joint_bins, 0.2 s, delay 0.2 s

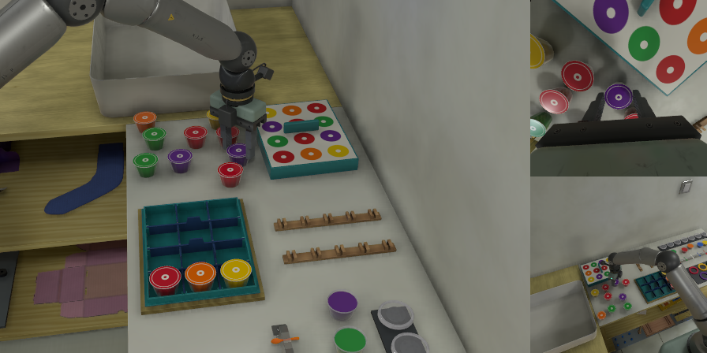R joints -17 52 11 77 -11 52 -15, 616 248 40, 0 0 -100, 71 -71 0, 51. Torso joints 500. Camera 471 -909 843, 14 79 -60, 99 -17 1

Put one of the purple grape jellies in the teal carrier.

133 115 130 134 130 135 124 94 128
